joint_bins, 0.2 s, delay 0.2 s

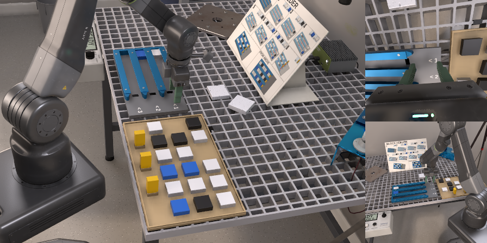R joints -7 38 96 8 43 28, 519 14 917, 4 10 -99, -44 -89 -11, 52. Torso joints 482. Camera -274 -863 1771, 53 56 -63, 76 -65 6

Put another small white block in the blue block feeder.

147 128 131 121 129 114 120 128
